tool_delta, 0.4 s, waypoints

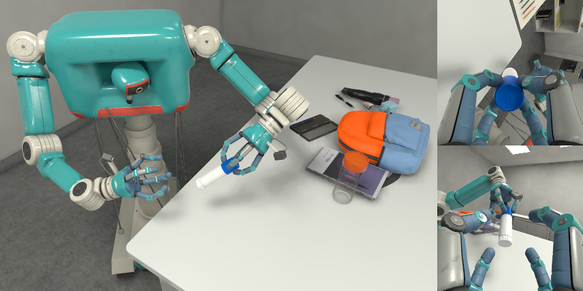R -148 517 543, 94 -34 5, 23 54 -81, 65, tips 0 -39 123, 39 0 123, 0 39 123, -39 0 123. L 31 500 555, -70 63 -34, -9 -55 -83, 27, tips 0 20 121, 21 0 122, 0 -20 122, -19 0 121. Camera 678, 0 62 79, 100 0 0

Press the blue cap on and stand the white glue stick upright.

R500500500500500500499t500501500i500500500m500501500r501500500 L518489516522533514486t500473482i460498468m500539469r538498468
